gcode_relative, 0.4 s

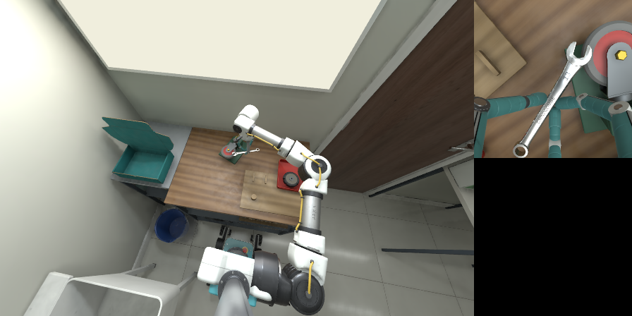R 623 81 127, -6 0 -100, 91 41 -6, 9, tips 0 -15 199, 5 7 197, -6 7 197. Camera 108 11 969, 47 11 -87, 23 -97 0

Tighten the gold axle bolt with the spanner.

G91 G1 X11.0 Y12.5 Z-13.3 A-1.0 B0.2 C-15.3 S0.0
